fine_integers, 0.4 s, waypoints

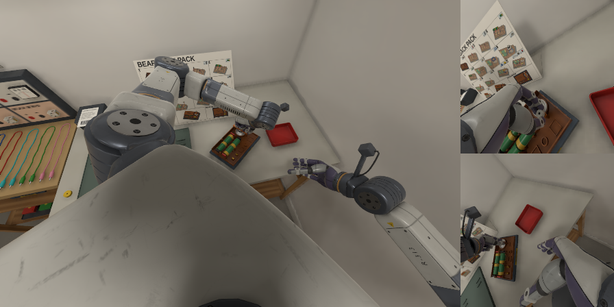R 412 63 146, -43 80 -41, 79 12 -61, 96, tips 15 -12 123, 21 106 124, 4 106 125, -13 107 122, -28 104 102. L 454 323 68, 0 0 -100, -21 -98 0, 11, tips 15 -32 125, 24 -59 126, 6 -58 126, -10 -40 66, -22 -39 59. Base. Head 47 60. Camera 94 49 633, 33 36 -87, 74 -68 0
41161,6315,14601,-15636,-12420,-2258,9600,1499,-1206,12306,2108,10568,12423,397,10635,12531,-1252,10672,12161,-2813,10440,10221,45395,32326,6764,-31230,3281,29,1140,1469,-3226,12506,2368,-5882,12586,607,-5849,12647,-1030,-4002,6617,-2174,-3897,5950,0,0,0,8264,10553

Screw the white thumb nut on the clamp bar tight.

41199,6319,14567,-15636,-12418,-2256,9600,1492,-1200,12307,2112,10562,12425,393,10631,12533,-1256,10666,12164,-2815,10434,10224,45407,32241,6683,-29530,10781,-60,0,1574,-4724,12067,2279,-5360,12403,607,-5084,12298,-1030,-4002,6317,-2074,-3897,5650,-3,-5,3,8259,10552
